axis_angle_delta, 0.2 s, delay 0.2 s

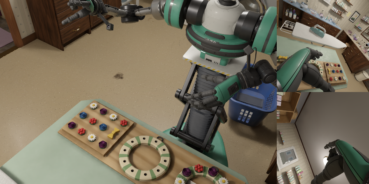R 516 -417 550, 98 -20 -2, 13 55 83, 72, tips 15 -12 123, 15 105 124, 6 43 75, -10 40 66, -21 39 60. L 432 75 375, -2 -90 -44, -99 -3 12, 96, tips 15 12 123, 21 -106 124, 4 -106 125, -13 -107 122, -28 -104 102. Camera 1141 282 1021, -61 -39 -69, -54 84 1

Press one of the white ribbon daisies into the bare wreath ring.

right position: 1.7 -2.5 -12.4; rotation: 0.80 0.59 0.09 46.2; gripper: 7.2; thumb: 0.0 0.0 0.0; index: 0.0 0.0 0.1; middle: 0.0 0.1 0.0; ring: 0.0 0.0 0.0; little: 0.1 0.0 0.1
left position: 0.0 0.0 0.0
